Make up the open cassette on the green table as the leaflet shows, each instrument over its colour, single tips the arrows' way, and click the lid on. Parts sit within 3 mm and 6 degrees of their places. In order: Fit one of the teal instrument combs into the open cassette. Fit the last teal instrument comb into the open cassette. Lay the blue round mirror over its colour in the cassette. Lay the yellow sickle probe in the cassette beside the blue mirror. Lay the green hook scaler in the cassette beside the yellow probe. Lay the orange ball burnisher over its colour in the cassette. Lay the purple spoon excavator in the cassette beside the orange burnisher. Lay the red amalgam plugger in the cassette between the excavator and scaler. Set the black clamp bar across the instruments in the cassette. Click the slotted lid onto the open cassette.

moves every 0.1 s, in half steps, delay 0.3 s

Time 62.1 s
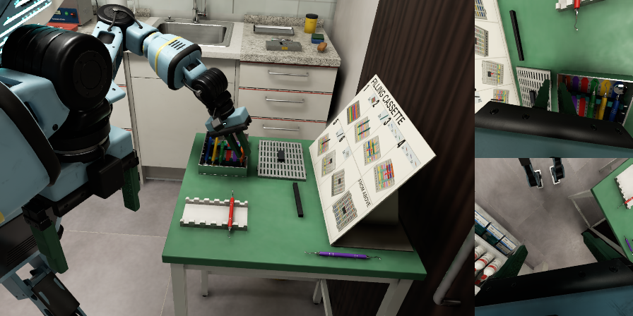C534 R459584331501600500547499588110e424553266 L513640454541590488418542539018e430569500

L564506396511540508500
L564510398514544508500
L564510398519554504500
L564512398523560502500
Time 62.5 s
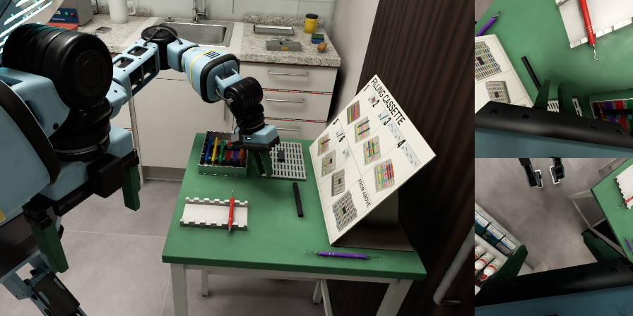C534 R459584331501600500547499588110e424553266 L526640432528595485432531567018e460584494

L563514400524560500500
L561514403523556499500e586538392
L555512414518548499500e569512402
L547508428516540499500e551510413
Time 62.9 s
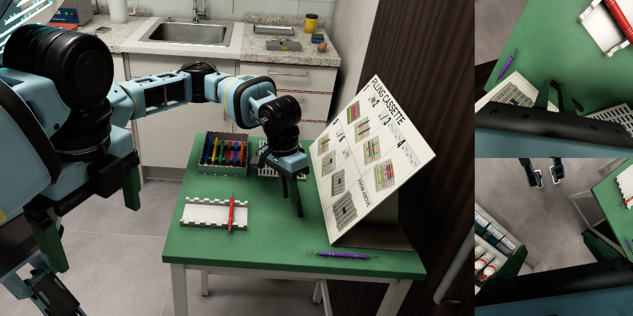C534 R459584331501600500547499588110e424553266 L540642411520598490464517592018e485601474

L537508443513532499500e537506428
L528508458508524499500e524504446
L520506473506516499500e516502465
L511504485503508500500
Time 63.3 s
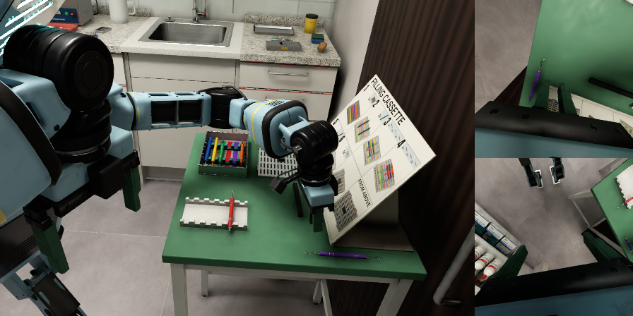C534 R459584331501600500547499588110e424553266 L551644393517598497497504600018e497603455

L503502492
L501498498
hold
hold
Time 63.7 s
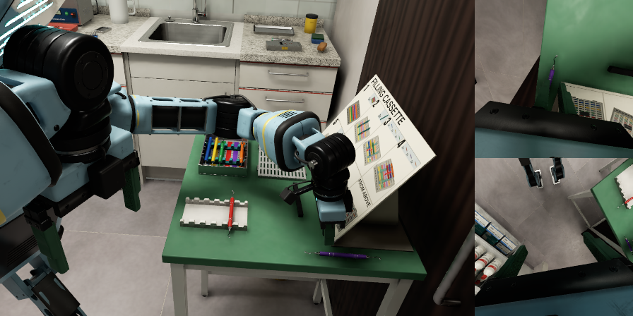C534 R459584331501600500547499588110e424553266 L555646388517599499507500600018e499604449

hold
L515514496500498500500
L529528491500496500500
L529538491500496500500
